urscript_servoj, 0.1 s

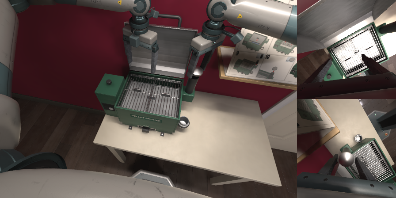R joints 92 27 -88 98 -88 93 -155, 611 -99 330, -1 0 -100, -72 69 1, 69. L joints 106 32 -109 103 -79 77 -133, 600 151 328, 0 0 -100, -35 -94 0, 120. Torso joints 766. Base. Head 12 55. Camera 127 15 760, 56 12 -82, 21 -98 0
servoj([1.6006, 0.4760, -1.5322, 1.7106, -1.5337, 1.6175, -2.7086]) # right
rq_move(117) # right
servoj([1.8529, 0.5599, -1.9014, 1.7938, -1.3764, 1.3525, -2.3298]) # left
rq_move(16) # left
set_torso([0.766])
set_base([0.000, 0.000, 0.0000])
set_head([0.2101, 0.9600])

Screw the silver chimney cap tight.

servoj([1.5999, 0.4768, -1.5310, 1.7137, -1.5378, 1.6170, -2.7671]) # right
set_base([0.000, 0.000, -0.0003])
